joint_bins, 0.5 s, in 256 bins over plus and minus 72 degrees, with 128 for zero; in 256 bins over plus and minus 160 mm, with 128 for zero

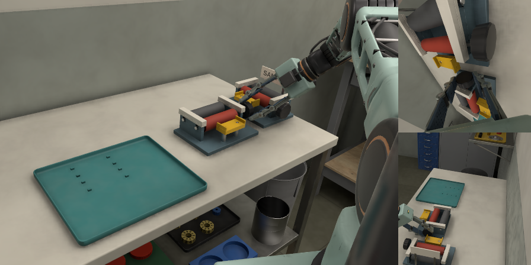R joints 22 75 -6 44 -126 -68 4, 747 -115 63, 35 60 -72, -67 -38 -64, 47. Torso joints 425. Camera -166 258 517, 84 -20 -50, -19 -98 7

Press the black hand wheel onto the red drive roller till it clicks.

127 127 129 131 128 127 127 68 128
